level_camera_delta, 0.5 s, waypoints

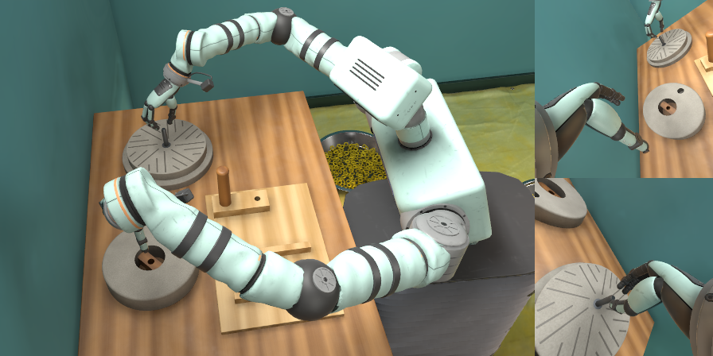R -252 892 993, -3 100 0, -87 -3 -49, 22, tips 13 22 105, 18 56 105, 3 57 106. L -236 756 568, 0 100 0, 67 0 -75, 80, tips 13 7 104, 18 -86 105, 3 -85 105. Base. Camera 1012, 0 74 67, 100 0 0

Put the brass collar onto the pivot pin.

R530431451500503500524t500488500i500512500m500511500 L500500500500500500499t500499500i500500500m500500500 B500500500
